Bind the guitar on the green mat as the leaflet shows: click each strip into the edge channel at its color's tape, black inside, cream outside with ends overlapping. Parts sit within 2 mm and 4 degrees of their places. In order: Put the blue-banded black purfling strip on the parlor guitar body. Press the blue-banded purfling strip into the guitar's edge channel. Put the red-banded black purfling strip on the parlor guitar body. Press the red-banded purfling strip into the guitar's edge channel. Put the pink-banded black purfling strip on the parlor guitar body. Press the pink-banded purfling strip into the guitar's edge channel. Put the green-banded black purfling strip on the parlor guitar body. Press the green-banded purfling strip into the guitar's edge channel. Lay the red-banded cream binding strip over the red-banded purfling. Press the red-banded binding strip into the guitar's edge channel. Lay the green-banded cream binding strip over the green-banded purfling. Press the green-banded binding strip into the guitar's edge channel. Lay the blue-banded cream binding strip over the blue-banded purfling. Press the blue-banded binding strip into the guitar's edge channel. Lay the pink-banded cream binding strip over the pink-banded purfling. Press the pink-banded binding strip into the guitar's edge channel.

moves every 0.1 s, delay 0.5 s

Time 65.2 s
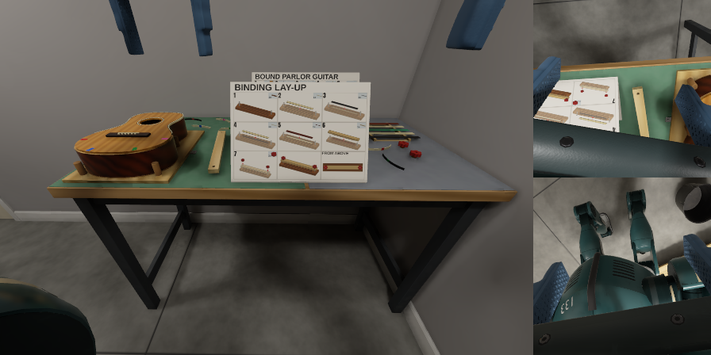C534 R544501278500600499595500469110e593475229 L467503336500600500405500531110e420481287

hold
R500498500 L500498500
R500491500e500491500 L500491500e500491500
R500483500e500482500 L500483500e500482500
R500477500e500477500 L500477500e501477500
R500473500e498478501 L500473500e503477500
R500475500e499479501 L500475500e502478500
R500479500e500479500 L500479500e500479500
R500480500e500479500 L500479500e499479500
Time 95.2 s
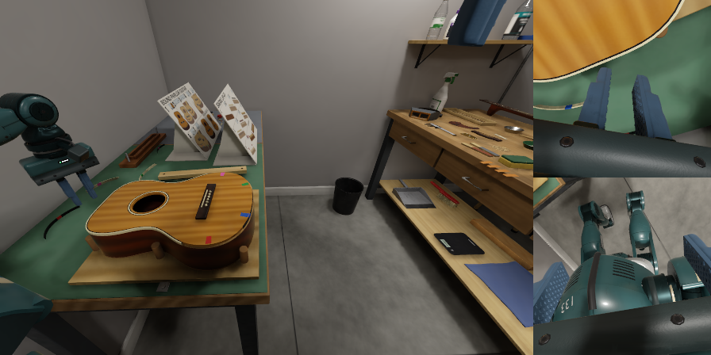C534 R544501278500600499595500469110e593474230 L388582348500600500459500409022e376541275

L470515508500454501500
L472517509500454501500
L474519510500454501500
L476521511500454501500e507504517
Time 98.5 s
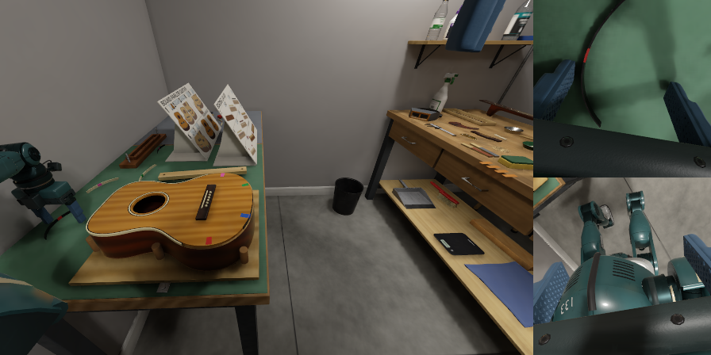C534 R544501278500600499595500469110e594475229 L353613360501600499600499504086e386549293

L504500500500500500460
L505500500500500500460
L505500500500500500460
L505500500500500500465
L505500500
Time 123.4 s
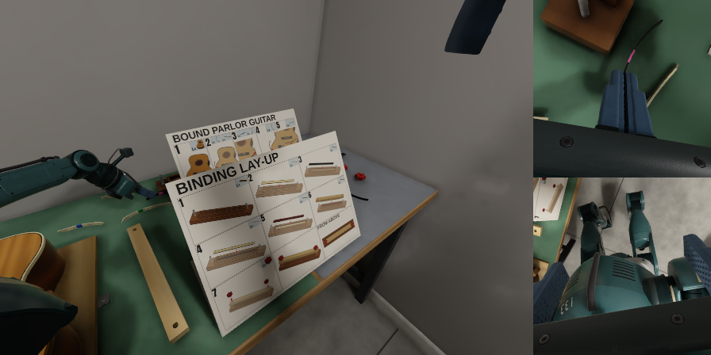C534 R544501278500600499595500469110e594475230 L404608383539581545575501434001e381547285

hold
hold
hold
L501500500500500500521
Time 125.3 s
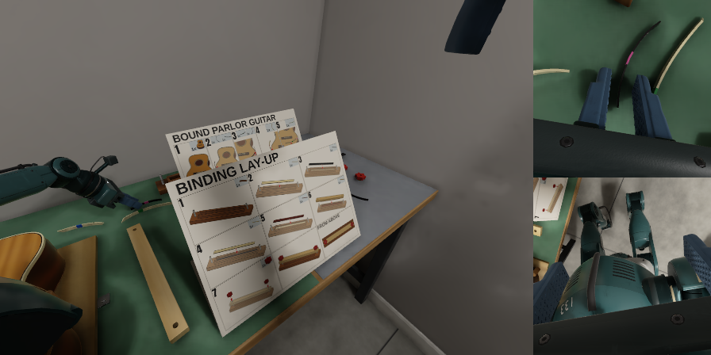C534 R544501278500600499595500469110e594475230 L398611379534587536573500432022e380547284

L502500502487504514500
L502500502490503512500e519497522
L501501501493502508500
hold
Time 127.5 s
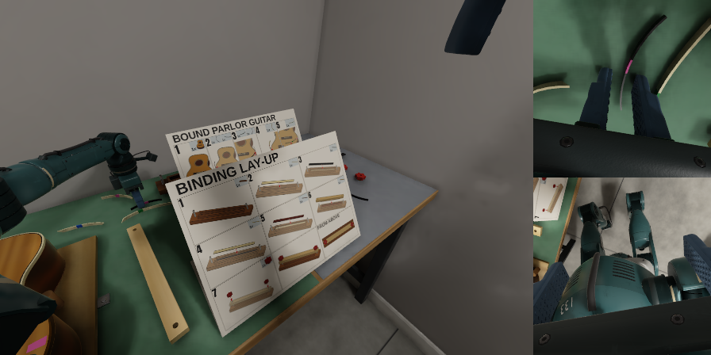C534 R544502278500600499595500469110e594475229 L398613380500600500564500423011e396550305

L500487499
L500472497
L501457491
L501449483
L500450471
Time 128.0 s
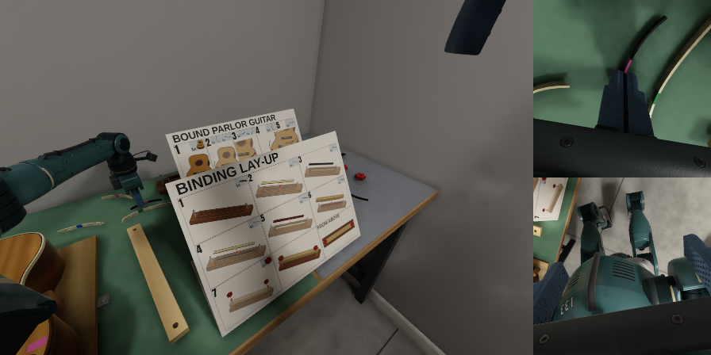C534 R544502278500600499595500469110e594475229 L398613380500600500564500423001e396550305

L501457460
L501467451
L501477446
L501485441
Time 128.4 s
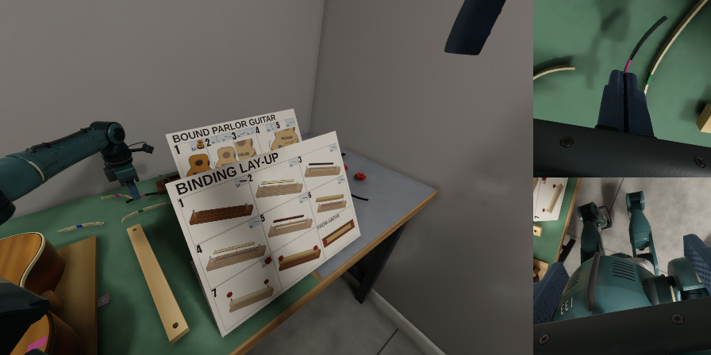C534 R544502278500600499595500469110e594475229 L398599377500600500564500423001e391545301

L501492440499502499500
L502497445499510499500e484499453
L502499451499519499500e489502457
L501500459499530499500e493503464
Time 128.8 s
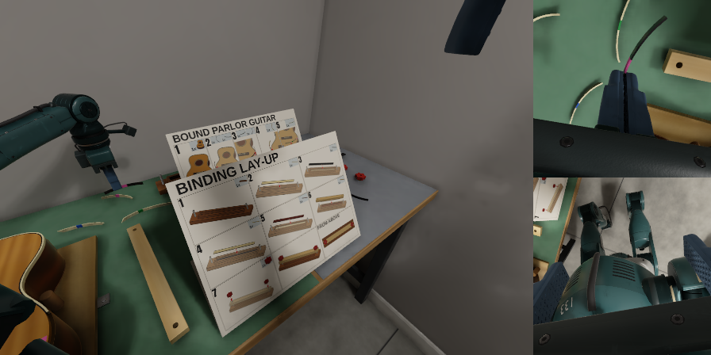C534 R544502278500600499595500469110e594475230 L398583360500600501564501424001e380542284

L501501465499539500500
L501501468499544500500
L501501468499545500500
L501500468499544499500
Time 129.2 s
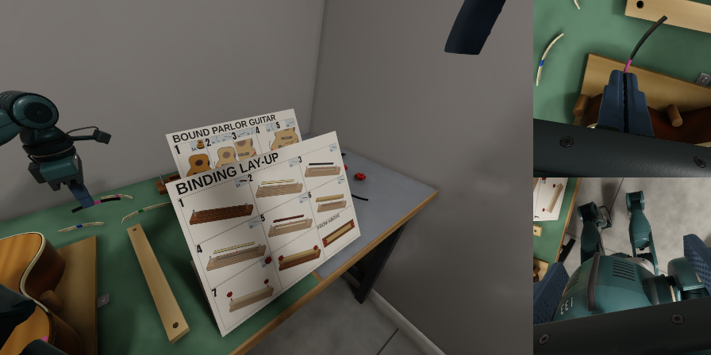C534 R544501278500600499595500469110e594475230 L399579336500600501557501418001e374541264

L500500468499543499500
L500500468500543500500e504492466
L501500469500543500500e505489464
L501500470500541500500e507492468
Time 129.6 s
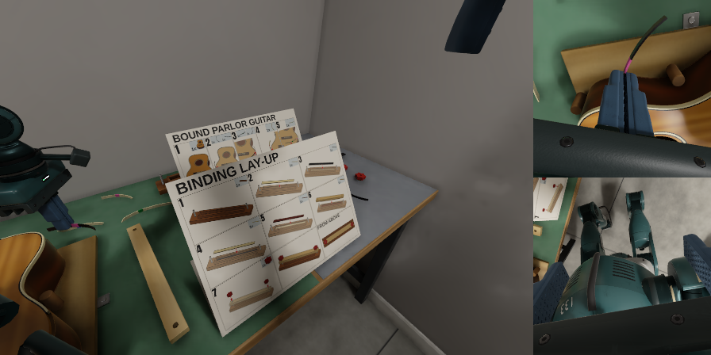C534 R544501278500600499595500469110e594475229 L399579321499600501503501400001e372541250

L500500472499537500500e508490469
L500500476500527500500e509491472
L501500479500518499500e508498476
L501499488500509499500
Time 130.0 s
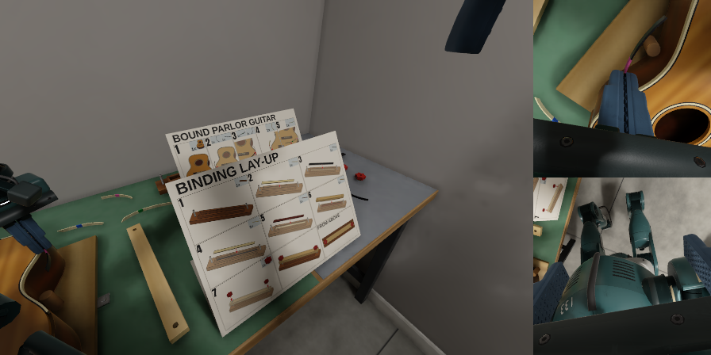C534 R544501278500600499595500469110e594475229 L399579307500600501443500418001e374539236

L500500496
L500501500499500500500
L500500500
hold
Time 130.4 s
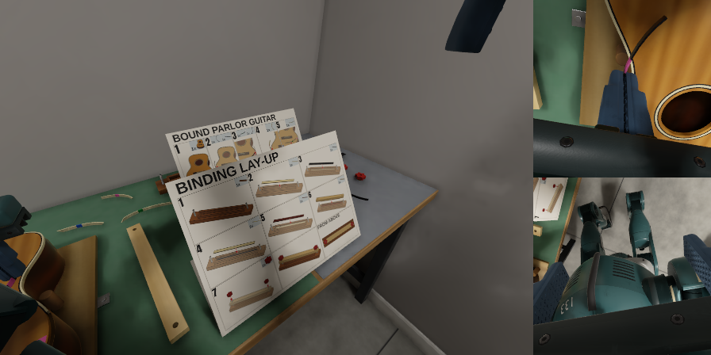C534 R544501278500600499595500469110e594475230 L399579296500600501411500453001e377536223

hold
L500500501 B500500501
L500500502 B500500502
L501500503500501500500 B500500503
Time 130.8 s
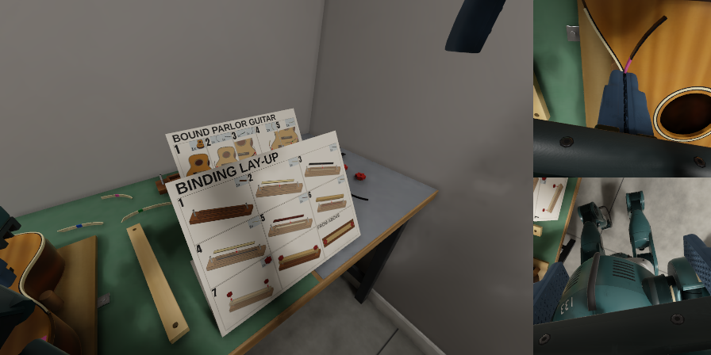C534 R544501278500600499595500469110e594475229 L399579294500600500409500458001e377536222

L501500503 B499499503
L501500503 B499499504
L502500504500501500500 B500499505
L503500505 B500499506
L502500506500501500500 B500499507
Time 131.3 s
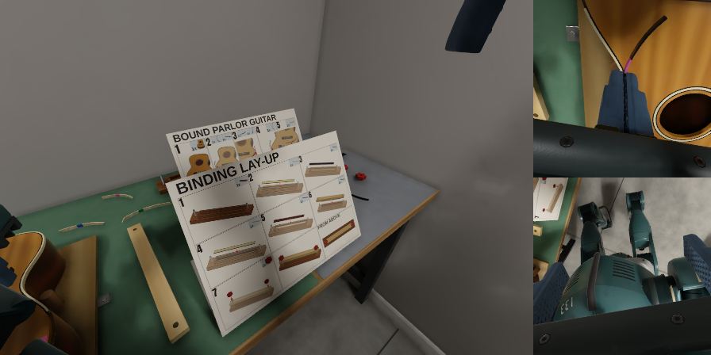C534 R544501278500600499595500469110e594475229 L400579294500600500409500458001e377536223

L503500505500502500500 B500499508
L503500506 B500499508
L503500507500502500500 B499498508
L504500508 B499498509
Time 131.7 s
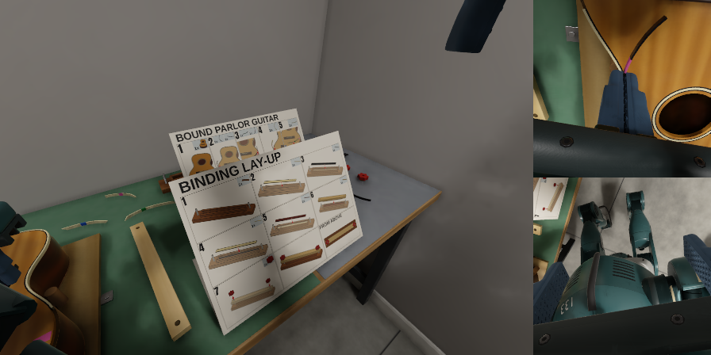C534 R544501278500600499595500469110e594475230 L400579296500600500409500460001e377536225

L505500508500502500500 B500498510
L504500508500502500500 B500498511
L504501509500503500500 B500498512
L505500509501503500500 B499498513
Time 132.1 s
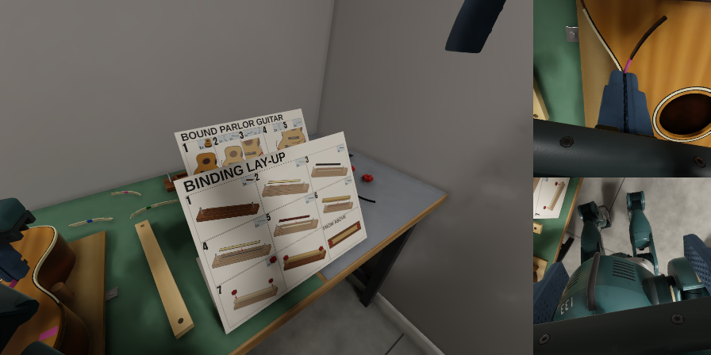C534 R544501278500600499595500469110e594475230 L401579298500600500408500461001e376536228

L506500510501503500500 B499498513
L506500511500502500500 B499498514
L507500511500502500500 B500498515
L507500511500503500500e498503517 B500497515
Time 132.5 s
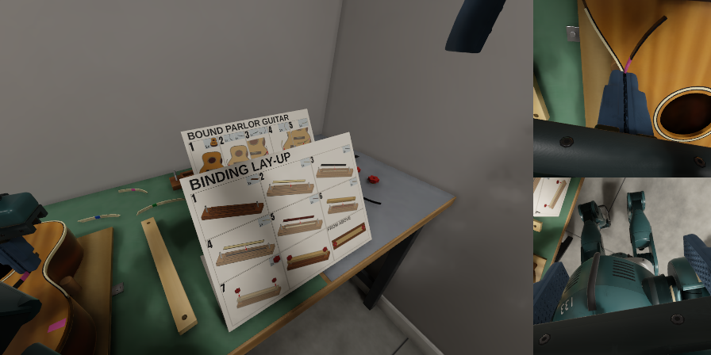C534 R544501278500600499595500469110e594475230 L403579302500600500407500464001e374535233

L507500512500503500500e498503517 B499497515
L507500512500503500500e499503519 B499497516
L507500512500504500500 B499498517
L508500513500504500500 B500497518
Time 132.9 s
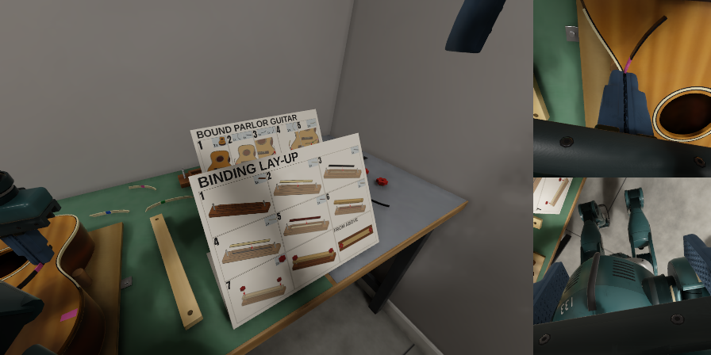C534 R544501278500600499595500469110e594475230 L406579306500600500405500468001e373535239

L509500513500504500500 B500497519
L510500513500503500500 B499497519
L510500513500504500500 B499497519
L510500513501504500500 B499497519
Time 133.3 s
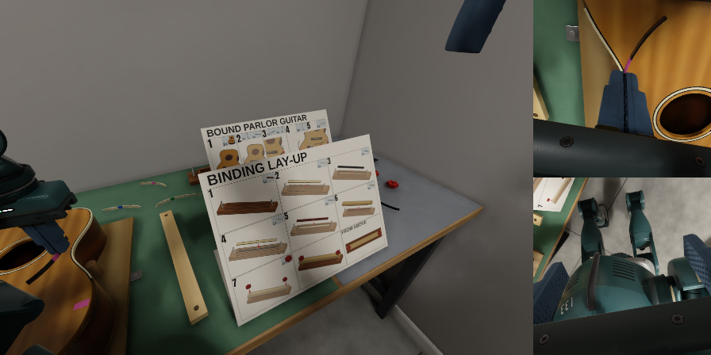C534 R544501278500600499595500469110e594475230 L409579311500600500404500472001e372537246

L511500514501504500500 B499496520
L512500514500504500500 B499496521
L511500514500504500500 B499496521
L512500514500504500500 B499497522
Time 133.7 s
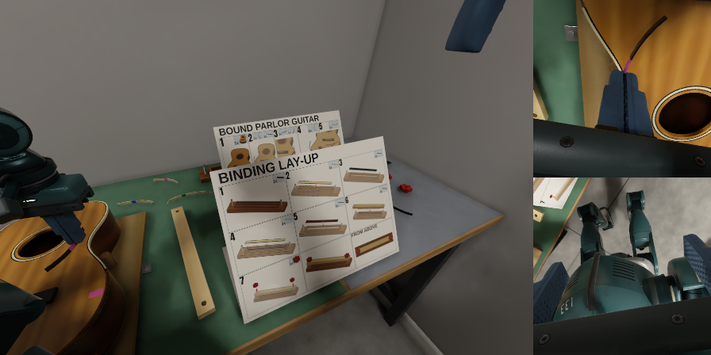C534 R544501278500600499595500469110e594475230 L413579317500600500403500478001e372537254

L512501514500504500500 B499497522
L513500515500505500500 B500496523
L514500515500505500500 B500496523
L515500515500505500500 B499496523
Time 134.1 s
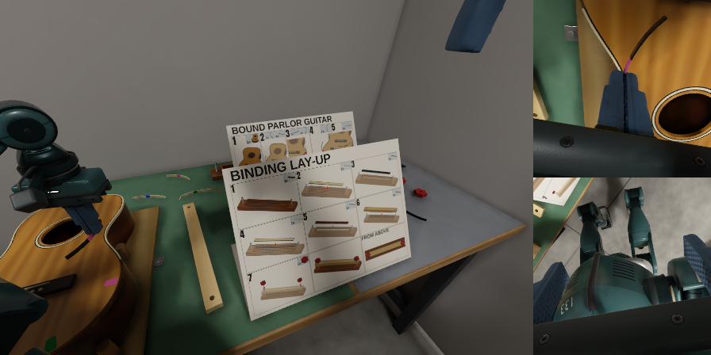C534 R544501278500600499595500469110e594475230 L418579323500600500401500484001e373538263

L514500514500505500500 B499496523
L514500514501504500500 B499496524
L516500514501504500500 B499496525
L516500514500505500500 B499496525
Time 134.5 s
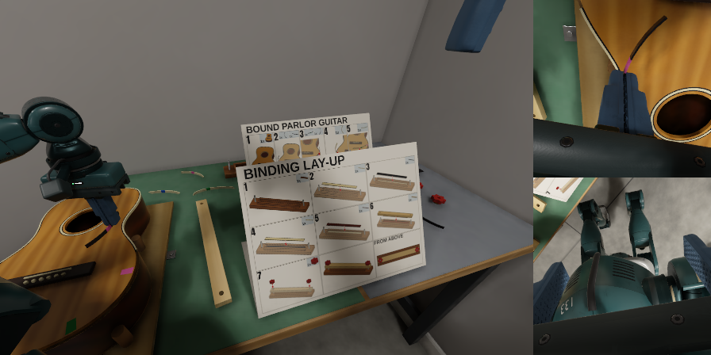C534 R544501278500600499595500469110e594475230 L423579329500600500400500491001e376540272

L516500514500505500500 B499496525
L516500514500505500500 B499496524
L517500514500505500500 B499496525
L517500513500505500500 B499495525
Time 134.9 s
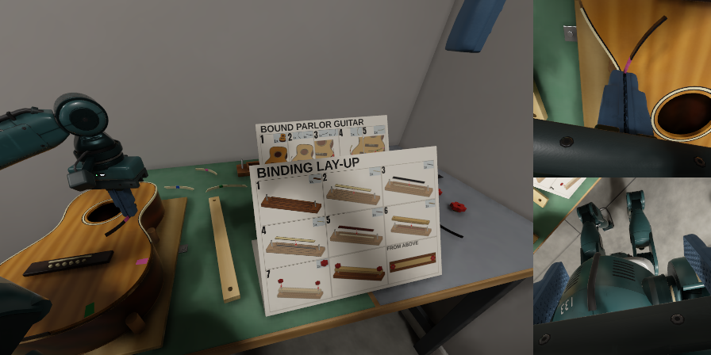C534 R544501278500600499595500469110e594475230 L429579335500600500400500497001e379542281

L518500513500505500500 B499495525
L519500513501505500500 B499496526
L519500512501505500500 B499496526
L518501512500505500500e514499517 B499496526
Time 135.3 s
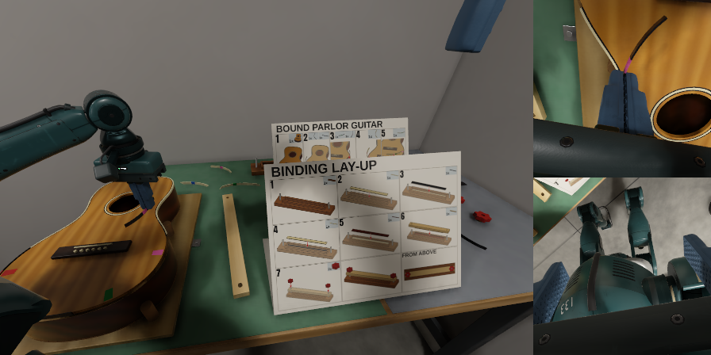C534 R544501278500600499595500469110e594475230 L436579341500600500400500505001e384544290

L519500512500505500500 B499495526
L519500512500505500500 B499496526
L519501511500505500500 B499496526
L519500511500505500500 B499496526
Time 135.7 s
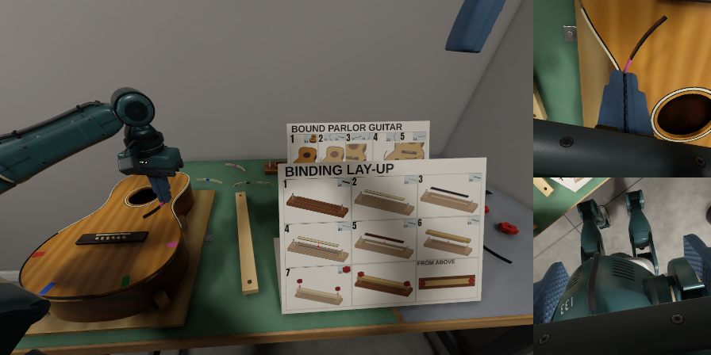C534 R544501278500600499595500469110e594475230 L444579346500600501401500512001e390546298

L520500510500505500500 B499495526
L521500510501505500500 B499495526
L521500510501506500500 B499496526
L520500509500505499500 B499496525
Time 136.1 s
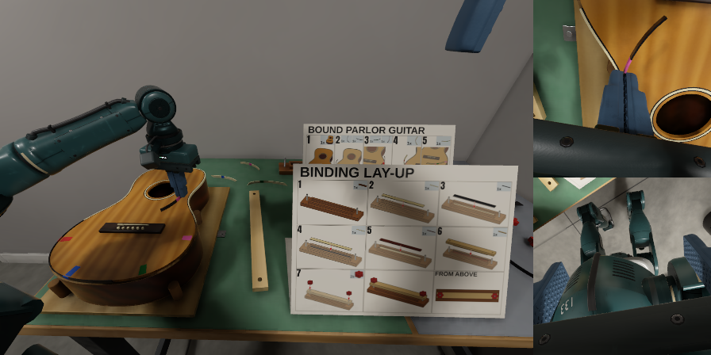C534 R544501278500600499595500469110e594475230 L452579351500600500402500519001e396546305

L520500508500505499500 B499496525
L520500508500505500500 B499495525
L520500508500505500500 B499496525
L520500508500505500500 B499496525
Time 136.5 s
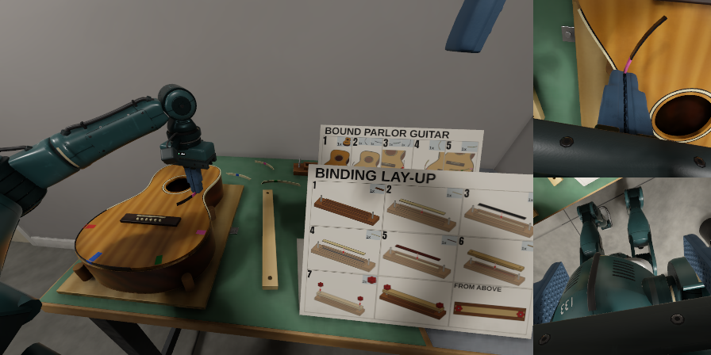C534 R544501278500600499595500469110e594475230 L461579356500600500404500527001e403546312

L520500507500505500500 B499496525
L520500506500505500500 B499496525
L520500506501505500500 B499496525
L520500506501504500500 B499496524
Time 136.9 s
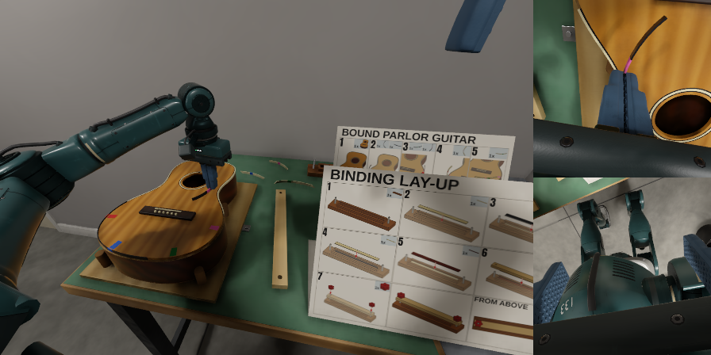C534 R544501278500600499595500469110e594475230 L470579360500600500406500535001e412546317

L520500506500504500500 B499496524
L520500505500505500500 B499496523
L519500504500505500500 B499496523
L519500504500504500500 B499496523
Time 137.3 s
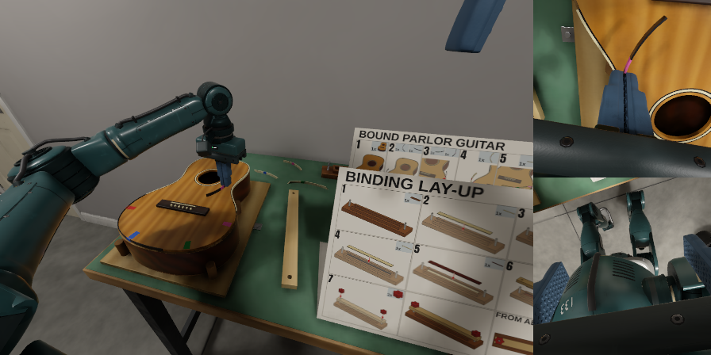C534 R544501278500600499595500469110e594475230 L478579362500600500409500541001e419546320

L519500504500504500500 B500496522
L519500504501504500500 B500496522
L518500503501504500500 B499496521
L518500502500504499500e514495503 B499497521
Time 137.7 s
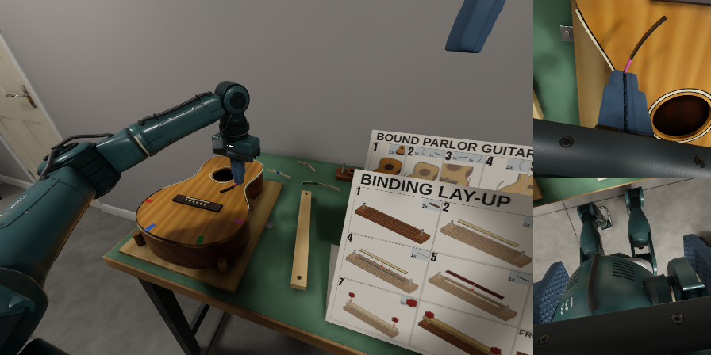C534 R544501278500600499595500469110e594475229 L488579365500600500412500548001e428546324

L517500502500504499500 B499497520
L517500502500504500500 B499497520
L517500502500504500500 B499496519
L516499501500504500500 B499497519
